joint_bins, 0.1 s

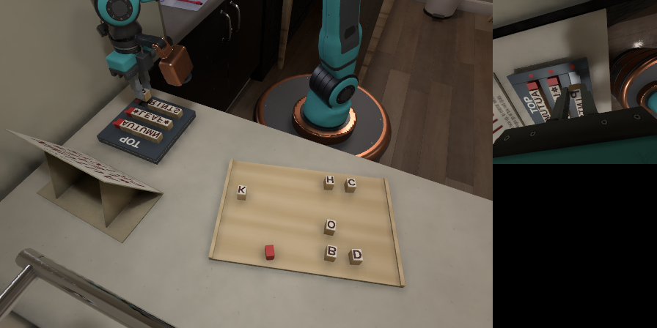R joints 53 8 101 1 70 -128, 459 -533 851, 1 1 -100, -96 27 0, 21. Camera 1045 -190 1363, -61 -8 -79, -15 99 2

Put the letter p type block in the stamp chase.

128 128 128 128 128 128 0
